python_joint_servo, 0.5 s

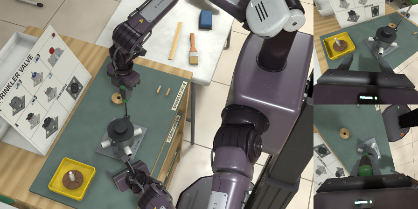R joints 108 11 -111 87 -71 19 95, 494 -3 251, 1 3 -100, -95 32 1, 29. L joints -27 76 -16 125 -7 -15 -123, 422 218 130, 63 -43 -65, -57 -82 0, 76. Torso joints 817. Base. Camera 91 801 1434, 19 -55 -81, -94 -35 1
right.servo_j([1.888, 0.190, -1.939, 1.524, -1.241, 0.326, 1.657])
right.gripper.move(0.029)
left.servo_j([-0.472, 1.333, -0.288, 2.189, -0.126, -0.256, -2.155])
left.gripper.move(0.076)
torso.move(0.817)
base.move(0.000, 0.000, 0.000)

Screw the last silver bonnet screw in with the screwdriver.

right.servo_j([1.916, 0.188, -1.954, 1.531, -1.230, 0.360, 1.371])
right.gripper.move(0.000)
left.servo_j([-0.476, 1.335, -0.287, 2.191, -0.123, -0.256, -2.155])
